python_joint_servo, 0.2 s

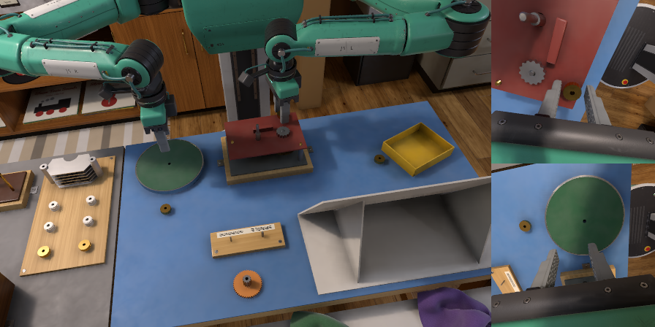R joints 94 55 -88 123 95 -94 -24, 476 -235 136, -1 -1 -100, -100 -3 1, 44. L joints 90 28 -90 127 90 -90 18, 399 54 97, 0 0 -100, -99 -17 0, 34. Torso joints 587. Base. Camera 1145 -76 784, -65 2 -76, 12 99 -7
right.servo_j([1.637, 0.960, -1.533, 2.139, 1.654, -1.638, -0.416])
right.gripper.move(0.044)
left.servo_j([1.567, 0.495, -1.568, 2.219, 1.565, -1.577, 0.322])
left.gripper.move(0.034)
torso.move(0.587)
base.move(0.000, 0.000, 0.000)

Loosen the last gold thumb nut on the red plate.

right.servo_j([1.640, 0.960, -1.531, 2.139, 1.657, -1.640, -0.415])
left.servo_j([1.572, 0.496, -1.567, 2.217, 1.570, -1.577, -0.196])
torso.move(0.585)
